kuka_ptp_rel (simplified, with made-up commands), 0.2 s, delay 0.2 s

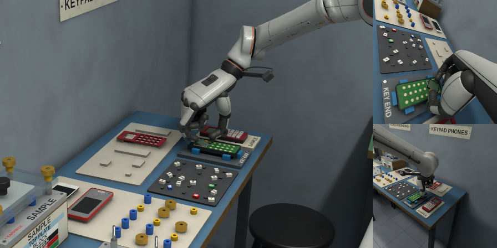R joints 22 26 95 28 67 -118, 650 -87 32, 2 2 -100, 61 79 3, 16, tips 24 40 155, 24 93 156, 9 62 105, -14 57 93, -30 55 84. Torso joints 425. Base. Camera 42 1292 705, 40 -83 -38, -89 -45 5

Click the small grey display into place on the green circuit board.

PTP_REL {A1 0.04, A2 0.03, A3 0.11, A4 0.09, A5 -0.09, A6 -0.12}
GRIP(9.0)
SET_thumb({thumb_x -0.1, thumb_y 7.1, thumb_z 0.0})
SET_index({index_x 0.0, index_y -3.5, index_z 0.6})
